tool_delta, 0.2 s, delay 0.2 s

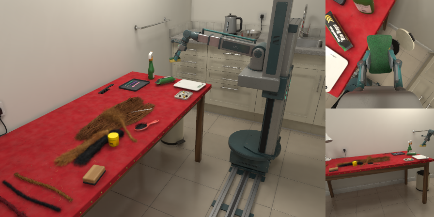R 98 635 2296, -47 88 -4, -8 0 100, 43. Base. Camera 1539, -1 44 90, 100 2 0

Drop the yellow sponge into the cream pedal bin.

R500500500500500500498 B500437500
